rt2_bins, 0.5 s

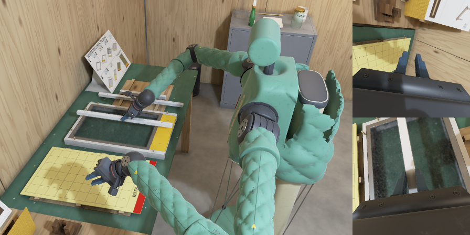R 761 -156 100, 67 -1 -75, -1 -100 0, 21. L 663 470 305, 82 0 -58, 58 0 82, 20. Base. Camera 217 1207 1244, 14 -77 -62, -98 -19 2

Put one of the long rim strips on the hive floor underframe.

0 133 219 127 128 128 128 231 128 128 128 128 128 128 209 128 128 128
